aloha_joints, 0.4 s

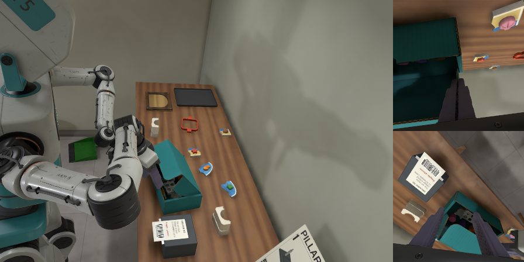R joints 119 53 -111 133 84 -73 57, 409 -178 203, 35 6 -94, -39 92 -9, 60. L joints 78 20 -112 117 5 -90 110, 526 32 121, 90 -6 -44, 6 100 -1, 2. Torso joints 377. Base. Camera 164 -867 955, 39 71 -59, 91 -40 13
[1.363, 0.341, -1.960, 2.038, 0.080, -1.576, 1.924, 0.01, 2.071, 0.918, -1.940, 2.328, 1.472, -1.271, 0.998, 0.47, 0.377, 0.000, 0.000, 0.000]

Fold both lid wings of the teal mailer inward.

[1.364, 0.343, -1.959, 2.037, 0.083, -1.571, 1.924, 0.00, 2.086, 0.754, -1.832, 2.137, 1.709, -1.328, 0.645, 0.47, 0.377, 0.000, 0.000, 0.000]
